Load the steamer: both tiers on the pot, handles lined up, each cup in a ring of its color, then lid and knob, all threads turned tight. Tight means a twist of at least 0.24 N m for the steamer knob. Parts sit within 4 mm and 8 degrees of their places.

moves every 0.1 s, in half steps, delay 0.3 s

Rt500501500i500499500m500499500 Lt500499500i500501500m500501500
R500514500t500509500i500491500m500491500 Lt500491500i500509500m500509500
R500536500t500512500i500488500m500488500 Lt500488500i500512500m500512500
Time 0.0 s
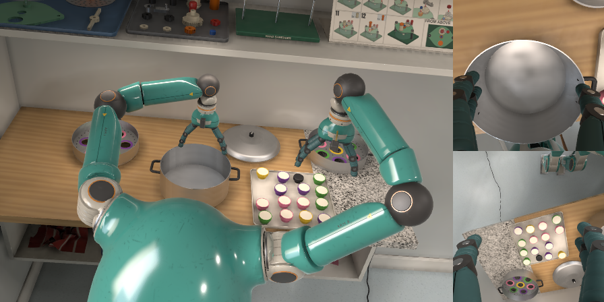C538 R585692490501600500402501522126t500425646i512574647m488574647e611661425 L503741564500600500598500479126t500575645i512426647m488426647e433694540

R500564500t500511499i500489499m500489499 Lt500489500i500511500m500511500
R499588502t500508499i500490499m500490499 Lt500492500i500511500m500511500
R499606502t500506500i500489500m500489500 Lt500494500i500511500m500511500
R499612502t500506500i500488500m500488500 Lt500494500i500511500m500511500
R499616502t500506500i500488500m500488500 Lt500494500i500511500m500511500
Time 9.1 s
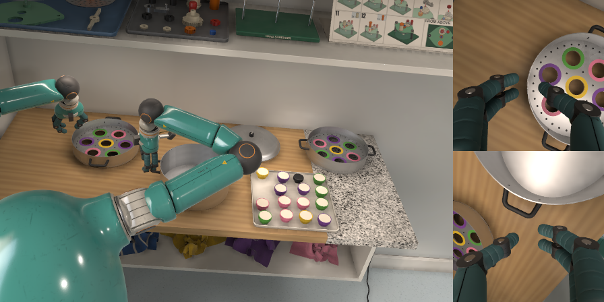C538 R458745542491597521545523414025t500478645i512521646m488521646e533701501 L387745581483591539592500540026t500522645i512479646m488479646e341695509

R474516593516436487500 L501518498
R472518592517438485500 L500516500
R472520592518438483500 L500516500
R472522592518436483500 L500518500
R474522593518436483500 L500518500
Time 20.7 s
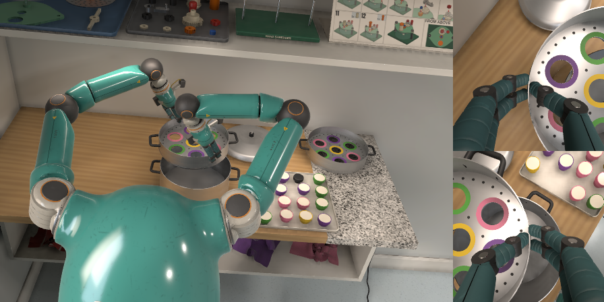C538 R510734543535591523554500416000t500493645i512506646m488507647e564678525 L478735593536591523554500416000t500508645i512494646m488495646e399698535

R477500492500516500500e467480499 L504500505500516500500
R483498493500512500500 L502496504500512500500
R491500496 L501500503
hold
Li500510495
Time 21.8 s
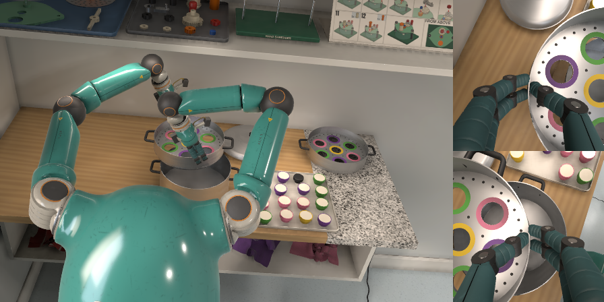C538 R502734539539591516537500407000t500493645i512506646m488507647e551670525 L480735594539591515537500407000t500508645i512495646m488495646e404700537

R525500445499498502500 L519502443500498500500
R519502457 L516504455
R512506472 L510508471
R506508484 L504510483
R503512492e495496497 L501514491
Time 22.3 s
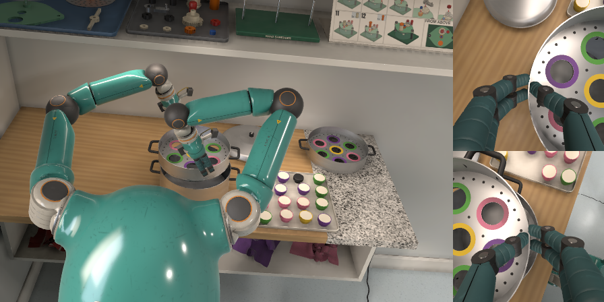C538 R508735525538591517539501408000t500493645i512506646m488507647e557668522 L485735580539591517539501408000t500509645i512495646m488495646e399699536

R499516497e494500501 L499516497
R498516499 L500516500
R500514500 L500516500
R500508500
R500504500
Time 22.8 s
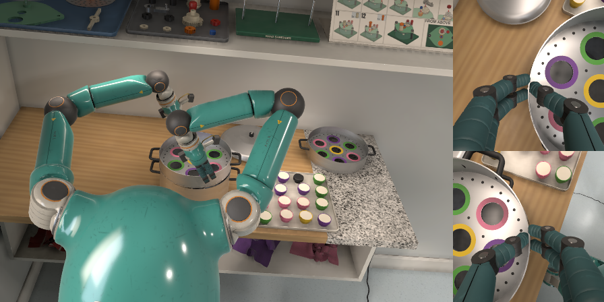C538 R509738522538591516539500408000t500493645i512506646m488507647e558668521 L486738577539591517539500408000t500508645i512495646m488495646e398701536

hold
hold
R500494500 L499502502
R500492500 L499498502
R502492501 L502498501
R504496501501502498500 L505498503500502500500
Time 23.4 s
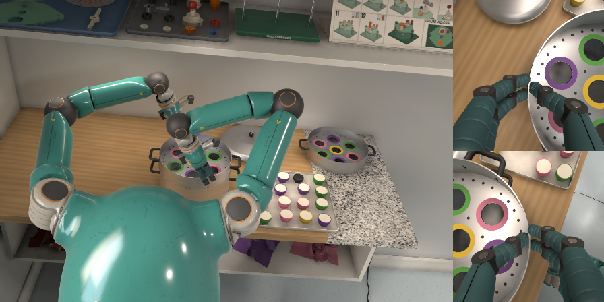C538 R509740522538591516539500408000t500493645i512506646m488507647e558669522 L486739577539590517539500408000t500508644i512495646m488495646e397702536

R503502499 L506500502
R500506500 L502504501
hold
R500502500 L497506501
R500502500
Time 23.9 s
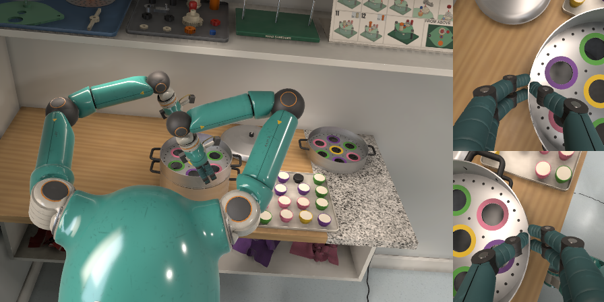C538 R509739522539591516538500407000t500493645i512506646m488507647e558668521 L487739577539591516538500408000t500508644i512495646m488495646e398701536

hold
hold
hold
Rt500506497i500496498m500494497 Lt500494498i500505498m500503499
R500498500t500501500i500499500m500499500 L500504500t500500501i500501500m500501500
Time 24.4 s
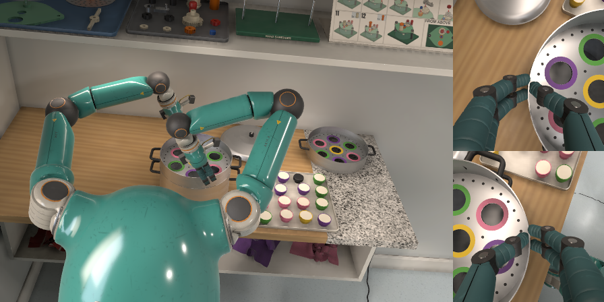C538 R509740522539591516538500407000t500493646i512507646m488507647e558669522 L487739577539591516538500408000t500509645i512495646m488495646e398702536

Rt500499500i500501500m500502500 Lt500502500i500499500m500498500
R500498500t500498500i500503500m500503500 Lt500502499i500497500m500497500
R500496500t500496500i500504500m500504500 L500500500t500503499i500496500m500496500
R500492500t500492500i500508500m500507500 L500494500t500508500i500490500m500490500
R500484500t500488500i500512500m500511500 L500482500t500517500i500483500m500482500
R500478500 L500476500t500523501i500479501m500479501
R500474500 L501472498t500517501i500481501m500481501
R504474501500498500500 L500474500i500487500
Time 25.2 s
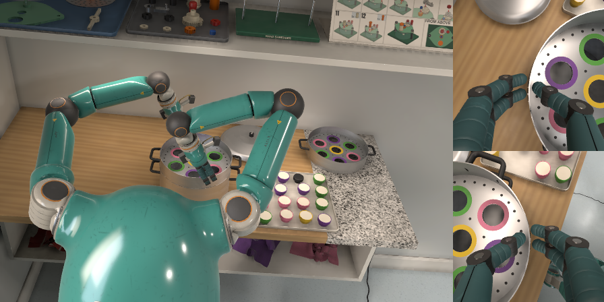C538 R509738522539591516538500407010t500486646i512513647m488514647e558668521 L487739577539591516538500407011t500516645i512488646m488488646e398702536

R526482512497488501500 L500482500t500503500m500493500
R551494524495478504500
R583500538494464506500e609536452 L502498501
R603500547495454504500e633548427
R614500552497448505500e631560405
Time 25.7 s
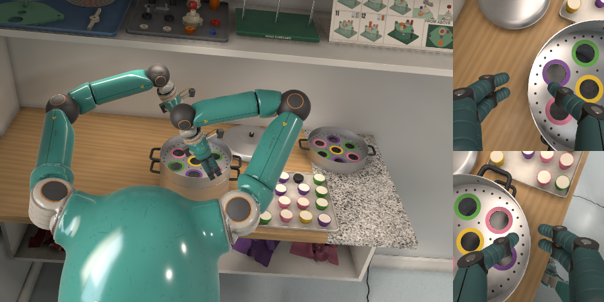C538 R513732524537591517543500410026t500478646i512521647m488521647e562667519 L487733577539591516538500407052t500536646i512466647m488466647e399699536

R618504554498444503500e619568390
R619510555499442502500e599564381 L500496500
R619520555500442500500
R614532552503444499500
R610544552506444499500
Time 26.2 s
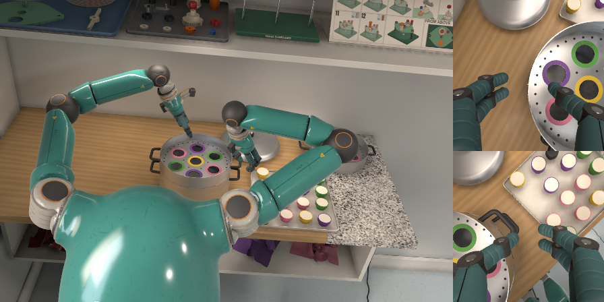C538 R541733538522593528578500438026t500478646i512521647m488521647e594681498 L487733577539591516538500407053t500536646i512465646m488465647e399698535

R605550551506444499500
R597550545507450497500 L500498500
R575540535507460497500
R554528527506472499500
R526514515503486499500
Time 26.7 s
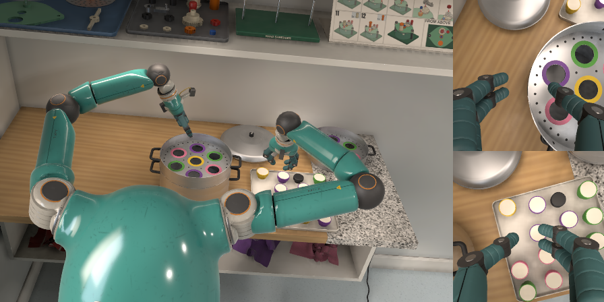C538 R570743551506592538599501484026t500478646i512521647m488521647e608694470 L487732577539591516538500407053t500536646i512465646m488465647e399698535

hold
R499500502501498498500
Re503508499
hold
hold
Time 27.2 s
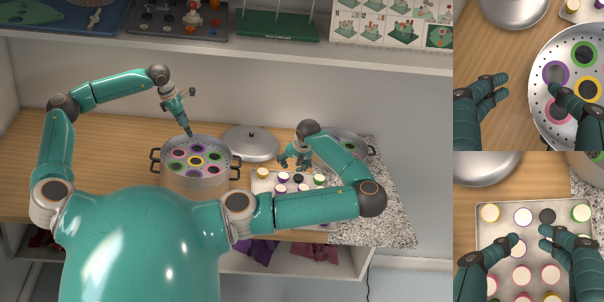C538 R580748556500591542600500501026t500478646i512521647m488521647e609695464 L487732577539591516538500407053t500536646i512465646m488465647e399698535

hold
hold
B500499500
B499496501
B499493502
B499490503
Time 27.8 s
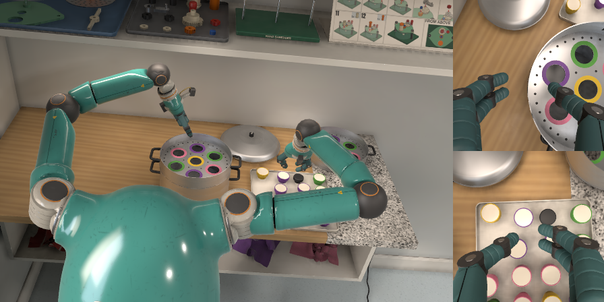C538 R580748556500591542600500501026t500478646i512521647m488521647e609696464 L487732577539591516538500407053t500536646i512465646m488465647e399698535

B499487504
B498484505
B498482505
B497480506
B497477507
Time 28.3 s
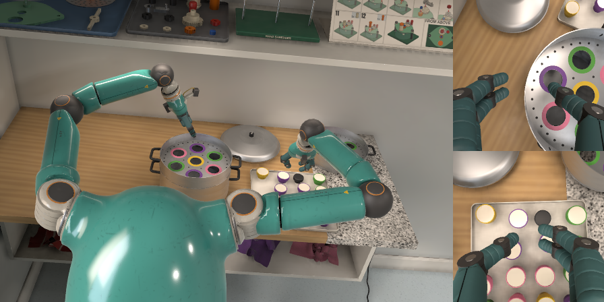C538 R583748557499591542600500502026t500478646i512521647m488521647e613696465 L490732577539591517539500408053t500536646i512465646m488465647e403698534

B497475508
B497472508
B496471509
B496469509
B496467510
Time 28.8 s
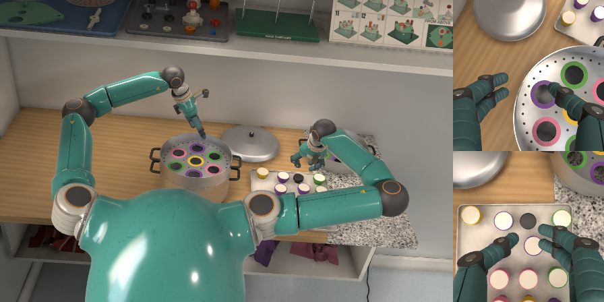C538 R593748559498591542600500505026t500478646i512521647m488521647e624696467 L499732576538591518541500409053t500536646i512465646m488465647e412698532

B496465510
B496464511
B496463511
B495462511
B495461511
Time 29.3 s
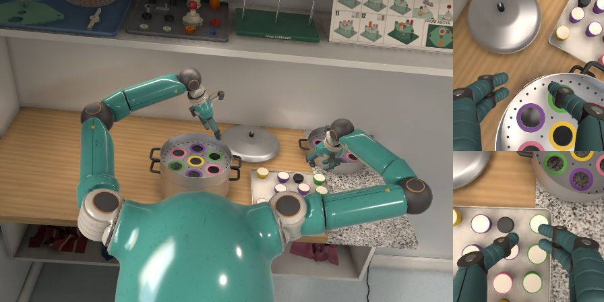C538 R606748561497591542600500508026t500478646i512521647m488521647e640696471 L512732576538591519544500410053t500536646i512465646m488465647e426698528

B495460512
B495459512
B495459512
B496460512
B496461512
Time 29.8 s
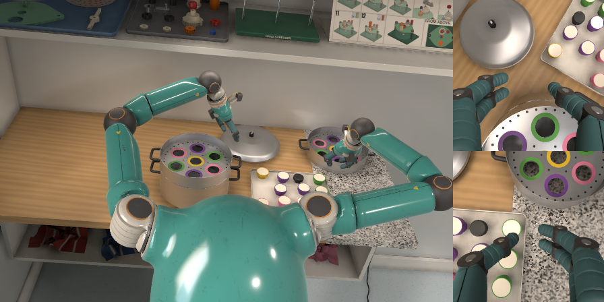C538 R622748565495591542599500513026t500478646i512521647m488521647e659696476 L527732575537591521548500412053t500536646i512465646m488465647e443698524

B495461512
B495461512
B495462511
B496462511
B496464511
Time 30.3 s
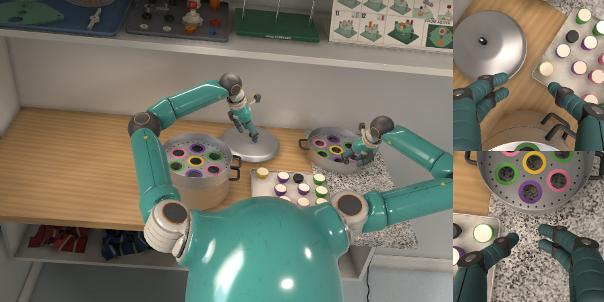C538 R637748570493591542598500517026t500478646i512521647m488521647e679696483 L542732576536591522552500415053t500536646i512465646m488465647e461698521

B496466510
B496467509
B496469509
B496471509
B497474508
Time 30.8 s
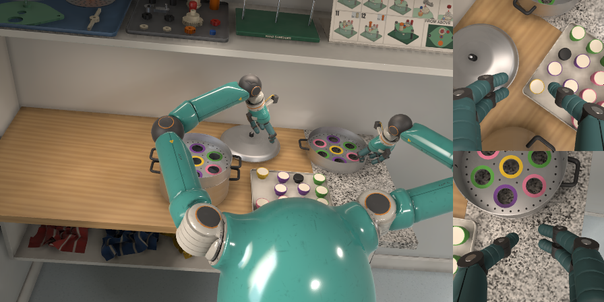C538 R652748575491591541598500521026t500478646i512521647m488521647e697696490 L556732577535591524556500417053t500536646i512465646m488465647e477698519

B497476507
B497478507
B498481506
B498483505
B498486504
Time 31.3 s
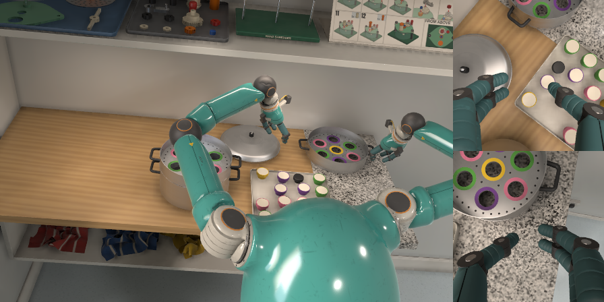C538 R662748579490591541597500524026t500478646i512521647m488521647e710696496 L567732578534591525558500419053t500536646i512465646m488465647e490698518

B498488503
B499491502
B500494502
hold
hold
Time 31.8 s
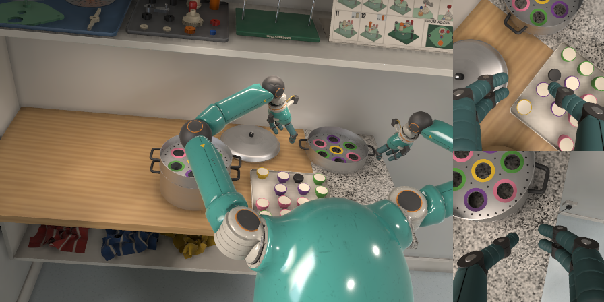C538 R668748581489591541597500526026t500478646i512521647m488521647e718696499 L572732579534591525559500420053t500536646i512465646m488465647e497698517

hold
hold
hold
hold
hold
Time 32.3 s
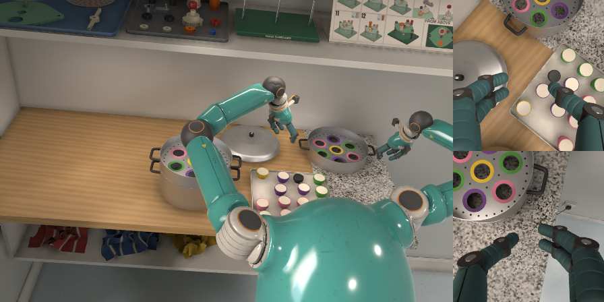C538 R668748582489591541597500526026t500478646i512521647m488521647e719696500 L573732579534591525560500420053t500536646i512465646m488465647e499698517

L490520493494496506500
L480544487487494513500
L469570482478490522500
L462584477475486527500
L459590475476486529500
L459586475476486529500
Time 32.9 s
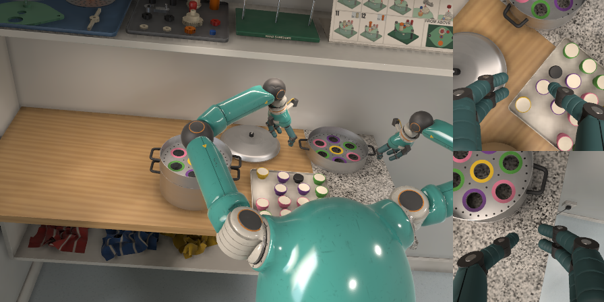C538 R668748582489591541597500526026t500478646i512521647m488521647e719696500 L571737578529593522561499421053t500536646i512465646m488465647e499699518

L467570481482488524500
L478550486487492516500
L488524492494496508500
hold
L500500500499500502500
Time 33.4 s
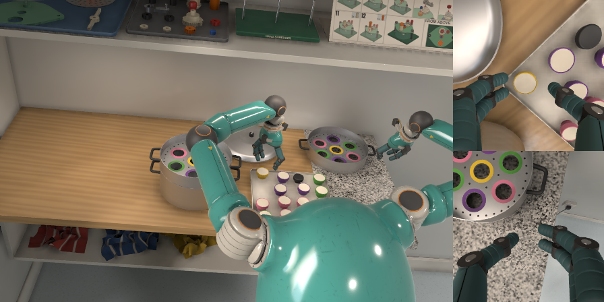C538 R668748582489591541597500526026t500478646i512521647m488521647e719696500 L560759571504600503571499430053t500536646i512465646m488465647e502704520

hold
hold
L500510500
L498522499
L498526499
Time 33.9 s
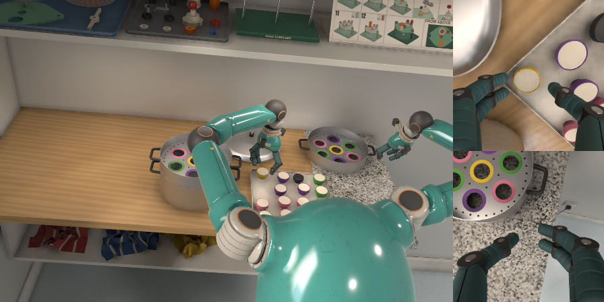C538 R668748582489591541597500526026t500478646i512521647m488521647e719696500 L558762570500600500572500431053t500536646i512465646m488465647e503705521

L497522501
L499512502
hold
hold
L500502500t500496500i500504500m500504500
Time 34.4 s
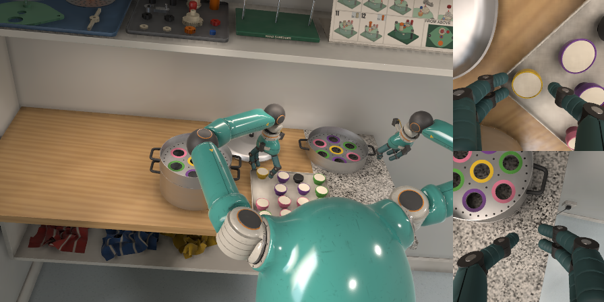C538 R668748582489591541597500526026t500478646i512521647m488521647e719696500 L558767570500600500572500431053t500536646i512465646m488465647e503708521

L500504500t500488500i500512500m500512500
Lt500488500i500512500m500512500
Lt500498500i500501500m500502500
Lt500496498i500501499m500502499
L500494500t500493497i500503498m500504498
L498472499i500504499
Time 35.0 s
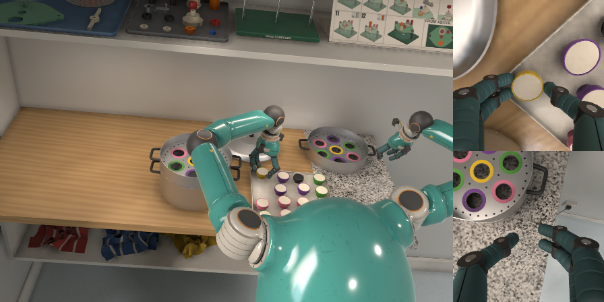C538 R668748582489591541597500526026t500478646i512521647m488521647e719696500 L558768570500600500572500431038t500528646i512473647m488473647e503708521

L494444498500498500500t500494499i500506500m500506499
L482414495500494500500i500506499
L469392489500488500500
L457384486500484500500i500505499
Re499500502 L452390482500484500500e471440471
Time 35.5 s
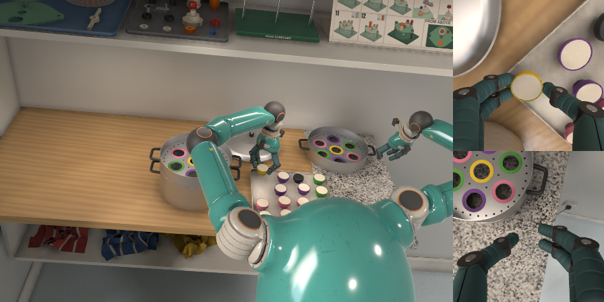C538 R668748582489591541597500526026t500478646i512521647m488521647e719696500 L558762570500600500573500431037t500527645i512472646m488472646e502705520

L449410483500488500500e471452471
L446434481500490500500e467466471
L427464476500488500500
L408484468499486502500
L391494461500486500500
